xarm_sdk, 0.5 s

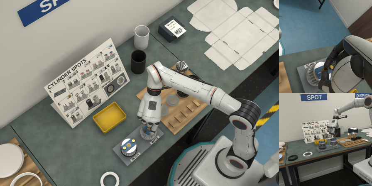R 487 167 116, 0 0 -100, -53 85 0, 0, tips 24 51 154, 26 81 156, 9 63 92, -15 60 82, -31 58 74. Base. Camera 214 678 1566, 26 -36 -89, -76 -65 4
arm.set_servo_cartesian([486.6, 167.2, 115.7, 180.0, 0.2, -147.7])
arm.set_gripper_position(0)
arm.move_thumb(24.2, 51.3, 154.2)
arm.move_index(25.8, 81.2, 156.3)
arm.move_middle(9.4, 63.4, 91.6)
arm.move_ring(-14.6, 59.5, 81.8)
arm.move_little(-30.5, 58.2, 74.1)
base.move(0.0, 0.0, 0.0)

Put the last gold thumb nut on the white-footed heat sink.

arm.set_servo_cartesian([487.2, 167.5, 101.8, 179.8, 0.1, -147.8])
arm.set_gripper_position(3)
arm.move_thumb(24.6, 53.7, 153.3)
arm.move_index(26.6, 79.0, 155.1)
arm.move_middle(9.4, 63.5, 91.6)
arm.move_ring(-14.8, 59.3, 81.9)
arm.move_little(-29.9, 58.2, 74.0)
